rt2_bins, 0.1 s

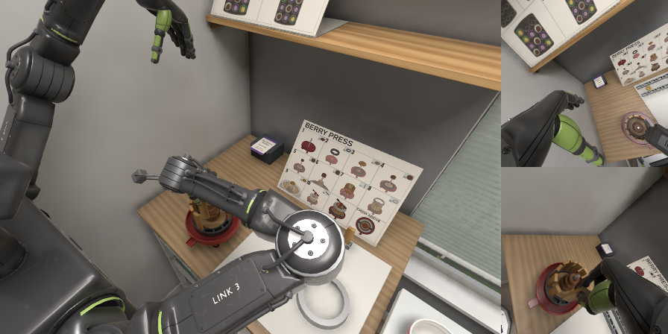R 385 -24 1098, -1 -3 -100, 86 51 -2, 0, tips 15 35 124, 16 55 126, 6 45 63, -10 42 56, -22 42 51. L 499 94 1439, -22 -3 -97, -97 -8 23, 96, tips 15 12 123, 21 -106 124, 4 -106 125, -13 -107 122, -28 -104 102. Base. Camera 107 -417 1651, 58 43 -69, 58 -81 -2

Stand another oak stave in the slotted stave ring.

0 128 128 117 129 128 128 255 128 128 128 128 128 128 128 128 128 128 128 128 128 128 128 128 128 128 128 128 128 0 128 128 128 128 128 128 128 128 128 128 128 128 128 128 128 128 128 128
